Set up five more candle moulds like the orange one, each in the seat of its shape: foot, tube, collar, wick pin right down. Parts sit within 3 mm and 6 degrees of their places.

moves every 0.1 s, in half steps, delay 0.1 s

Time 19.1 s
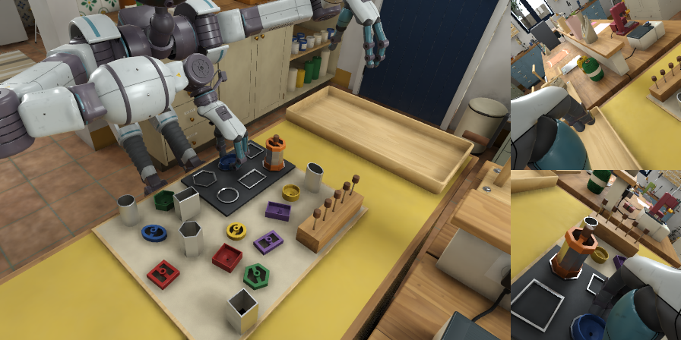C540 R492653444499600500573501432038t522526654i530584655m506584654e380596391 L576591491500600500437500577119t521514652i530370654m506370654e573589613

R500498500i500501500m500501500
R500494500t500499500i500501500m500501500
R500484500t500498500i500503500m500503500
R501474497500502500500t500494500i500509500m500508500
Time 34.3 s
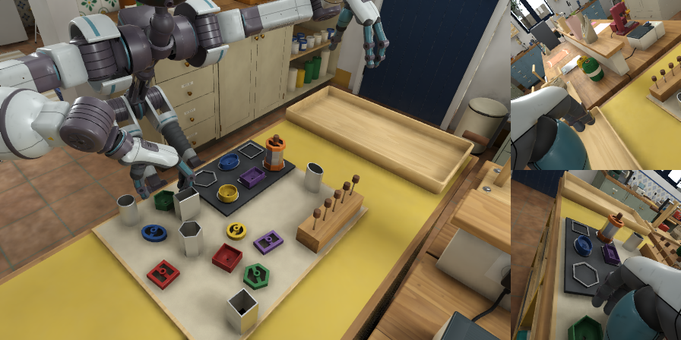C540 R452650406500600499594500535069t521513653i530602655m505602655e318605408 L576591491500600500437500577119t521514652i530370654m506370654e573589613

R500526500t500506500i499496500m500495500
R498530501
R498524501i500495500m500495500
R500514500t500504500i500495500m500495500
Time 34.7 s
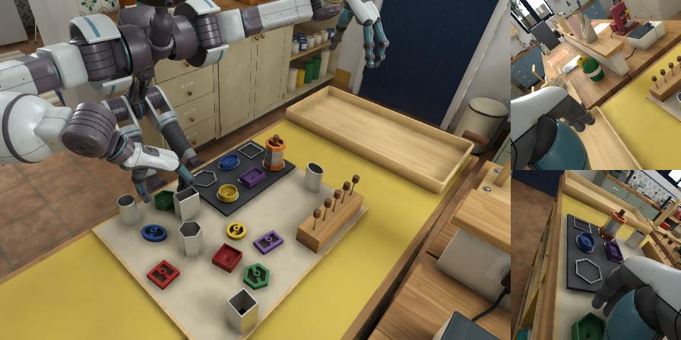C540 R452655406500600500594500535060t521518653i529599655m505598655e317606408 L576592491500600500437500577119t521514652i530370654m506370654e573589613

Ri500494500m500495500
Rt500504500i500494500m500495500
Rt500504500i500493500m500494500
Rt500499500i500493500m500494500
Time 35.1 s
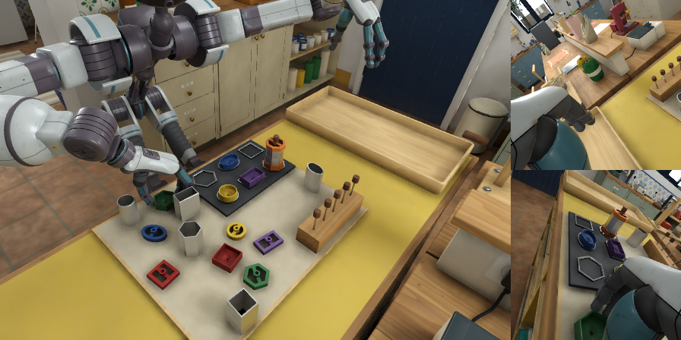C540 R452656406500600499594500535050t521521653i529592655m505592655e317607408 L576592491500600500437500577119t521514652i530370654m506370654e573589613

R500496500t500503499i500497499m500499499
R506478504t501510499i500496499m501499499
R516458513t501517498i500494498m501499499e512482493 Le500500500
R537454535500502500500t501516498i500492498m500497499e532478483
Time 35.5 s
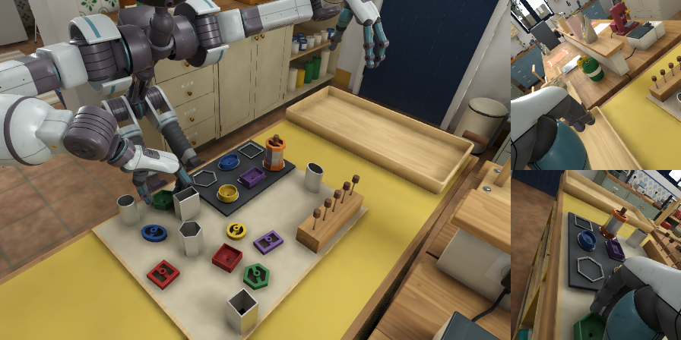C540 R453653407500600500594500535048t521522653i529590655m506590654e319605408 L576591491500600500437500577119t521514652i530370654m506370654e573589613

R558464555500504500500t501516498i500489498m500494499e547476473
R571482567500504500500e561478470
R574494568500504500500e569476469
R565502561i500490498
